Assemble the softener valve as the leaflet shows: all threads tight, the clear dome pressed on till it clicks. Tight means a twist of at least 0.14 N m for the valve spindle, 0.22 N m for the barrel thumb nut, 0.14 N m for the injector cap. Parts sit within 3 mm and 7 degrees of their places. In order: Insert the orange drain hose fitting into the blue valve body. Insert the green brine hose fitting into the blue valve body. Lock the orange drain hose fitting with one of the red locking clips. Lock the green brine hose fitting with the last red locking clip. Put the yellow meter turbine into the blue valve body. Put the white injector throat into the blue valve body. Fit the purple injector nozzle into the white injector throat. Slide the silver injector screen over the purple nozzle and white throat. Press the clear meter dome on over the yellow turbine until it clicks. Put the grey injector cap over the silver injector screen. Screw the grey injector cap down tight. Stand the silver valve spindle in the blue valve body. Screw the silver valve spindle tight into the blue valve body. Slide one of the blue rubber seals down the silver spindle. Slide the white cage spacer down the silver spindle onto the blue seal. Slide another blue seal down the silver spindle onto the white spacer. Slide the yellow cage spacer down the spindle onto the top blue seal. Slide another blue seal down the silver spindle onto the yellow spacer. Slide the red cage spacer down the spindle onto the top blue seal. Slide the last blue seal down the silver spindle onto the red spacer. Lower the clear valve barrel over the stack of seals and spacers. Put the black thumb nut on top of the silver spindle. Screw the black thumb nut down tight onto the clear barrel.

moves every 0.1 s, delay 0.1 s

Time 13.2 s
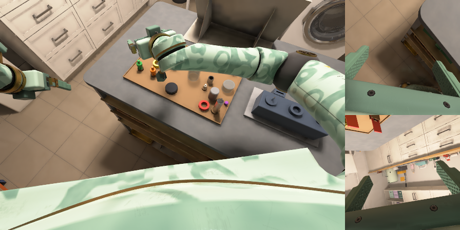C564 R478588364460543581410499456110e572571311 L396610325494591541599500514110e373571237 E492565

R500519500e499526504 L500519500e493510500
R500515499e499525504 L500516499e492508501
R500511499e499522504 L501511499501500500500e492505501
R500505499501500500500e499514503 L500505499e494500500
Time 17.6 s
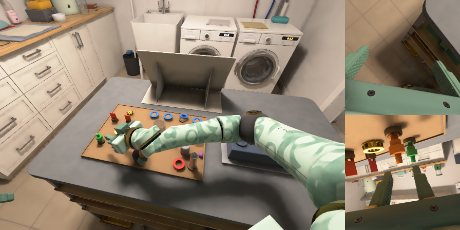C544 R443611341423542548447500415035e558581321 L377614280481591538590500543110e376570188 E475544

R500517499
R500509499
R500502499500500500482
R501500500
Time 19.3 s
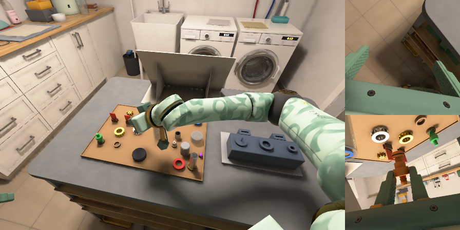C544 R470596346439563548432489427024e575564326 L377614280481591538590500543110e376570188 E475544

R565477509482514489500
R565479509482514489500
R566483509482514489500
R568487509481514489500
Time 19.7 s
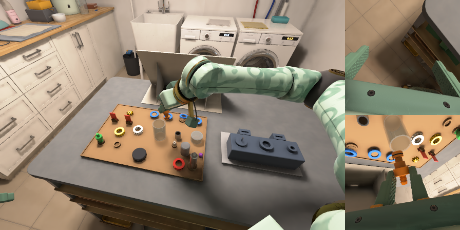C544 R496587350459582540418485445024e591550324 L377614280481591538590500543110e376570188 E475544

R569493509481514489500
R570498508481514488500
R570505508481514488500
R569510508481515488500
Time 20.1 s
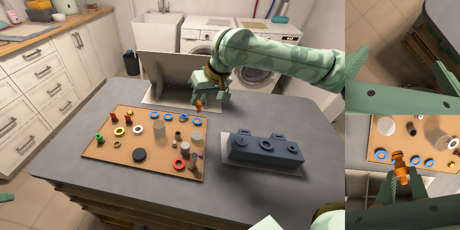C544 R525584354479595522407488466024e604542317 L377614280481591538590500543110e376570188 E475544

R568516507482515489500
R567520507482514489500
R566523506483513489500
R565525506483513488500
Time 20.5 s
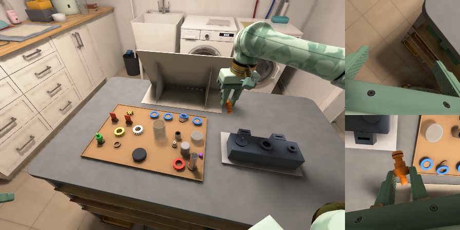C544 R553590357497600499401497488024e610542311 L377614280481591538590500543110e376570188 E475544

R564526506483513489500
R564526506483513489500
R564525506484513489500e489504511
R561525505485513489500
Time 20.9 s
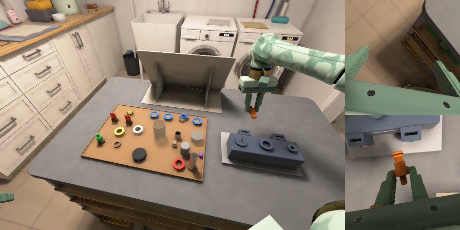C544 R579601360509596473401511506024e610544311 L377614280481591538590500543110e376570188 E475544

R549528499489510491500
R535533491492506493500
R520529488
R509521490
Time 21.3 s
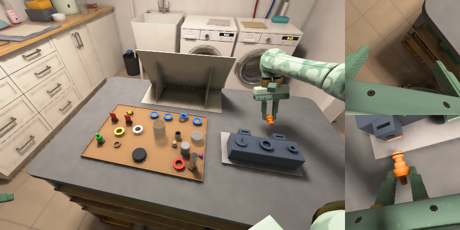C544 R599613360515588455404525516024e605548315 L377614280481591538590500543110e376570188 E475544

R503510494
hold
R501500500
hold
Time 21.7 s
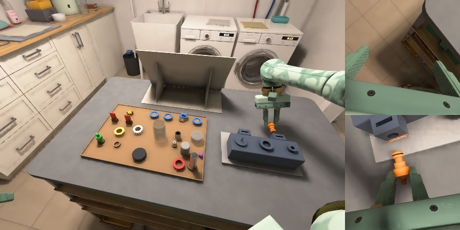C544 R602619357516588454405526517024e607550314 L377614280481591538590500543110e376570188 E475544

hold
R500499499
R500499497
R500500495500501500500
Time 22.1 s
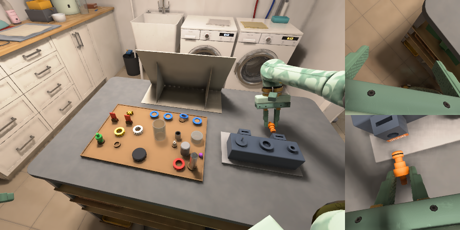C544 R602619357516588454405526517024e606550314 L377614280481591538590500543110e376570188 E475544

R499500494
R499500494499501500500
R499500494
R500500494
